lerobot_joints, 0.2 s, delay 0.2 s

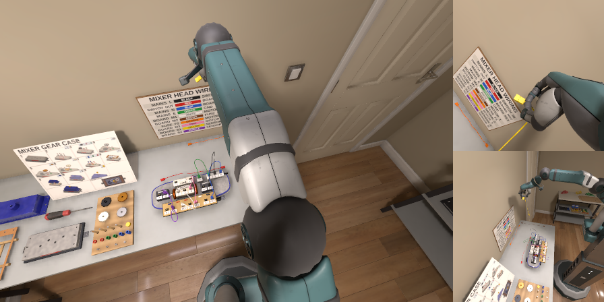R joints -98 46 42 42 -15, -51 772 554, 12 26 -96, -33 92 20, 0, tips 18 41 107, 19 52 109, 7 45 63. Torso joints 813. Base. Head 82 58. Camera -50 243 930, 7 52 -85, 99 -14 0
{"j1.pos": -97.8, "j2.pos": 46.0, "j3.pos": 42.3, "j4.pos": 41.7, "j5.pos": -14.9, "grip.pos": 0, "thumb_x.pos": 17.9, "thumb_y.pos": 41.0, "thumb_z.pos": 106.8, "index_x.pos": 19.1, "index_y.pos": 52.5, "index_z.pos": 108.8, "middle_x.pos": 6.8, "middle_y.pos": 44.9, "middle_z.pos": 62.7, "t1.pos": 813.4, "forward.pos": 0.0, "left.pos": 0.0, "turn_left.pos": 0.0, "pan.pos": 82.0, "tilt.pos": 58.1}

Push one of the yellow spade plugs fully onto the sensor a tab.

{"j1.pos": -97.6, "j2.pos": 45.8, "j3.pos": 42.6, "j4.pos": 41.6, "j5.pos": -15.0, "grip.pos": 0, "thumb_x.pos": 19.9, "thumb_y.pos": 55.0, "thumb_z.pos": 97.8, "index_x.pos": 22.1, "index_y.pos": 38.5, "index_z.pos": 98.8, "middle_x.pos": 6.8, "middle_y.pos": 44.7, "middle_z.pos": 63.0, "t1.pos": 813.4, "forward.pos": -97.9, "left.pos": -9.8, "turn_left.pos": 12.0, "pan.pos": 82.0, "tilt.pos": 58.1}
